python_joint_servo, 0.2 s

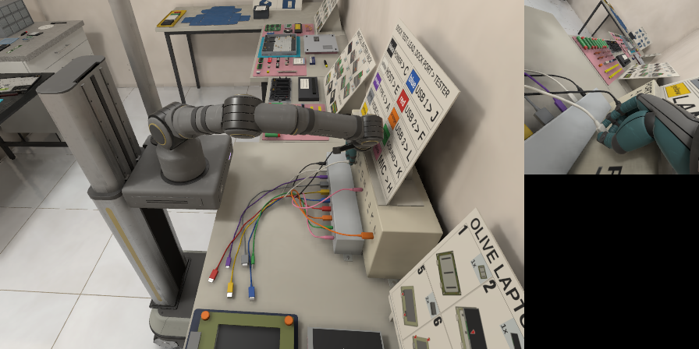R joints 33 65 53 65 -9 64 -94, 570 65 137, 8 2 -100, -6 100 2, 7, tips 15 30 104, 20 50 105, 4 48 104. Torso joints 585. Base. Camera 390 -709 776, -10 74 -67, 100 8 -5
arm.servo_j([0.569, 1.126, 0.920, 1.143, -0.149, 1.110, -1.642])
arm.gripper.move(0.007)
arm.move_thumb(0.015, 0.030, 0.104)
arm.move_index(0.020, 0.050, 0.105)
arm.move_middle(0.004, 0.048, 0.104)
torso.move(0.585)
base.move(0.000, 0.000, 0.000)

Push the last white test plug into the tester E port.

arm.servo_j([0.563, 1.135, 0.920, 1.117, -0.150, 1.118, -1.650])
arm.gripper.move(0.000)
arm.move_thumb(0.013, 0.051, 0.095)
arm.move_index(0.018, 0.037, 0.101)
arm.move_middle(0.004, 0.038, 0.099)
